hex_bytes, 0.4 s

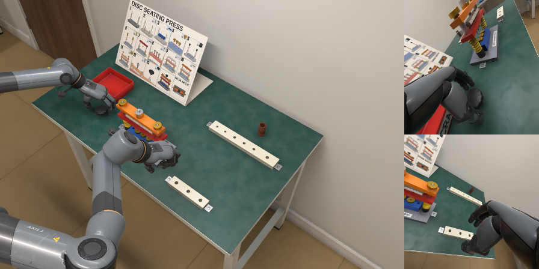R -128 1019 677, 0 100 1, 85 0 52, 47, tips 16 15 124, 26 78 125, 6 78 125, -13 40 66. L -412 1190 1062, 0 100 0, -100 0 4, 62, tips 17 -8 123, 27 -86 125, 6 -86 125, -13 -40 67. Base. Camera 1222, 0 79 62, 100 0 0

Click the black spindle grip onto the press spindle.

8008008008008008008388008008008008008008008008008008008008027FE81B80080080058C800800800800800800800800800800800800800800800
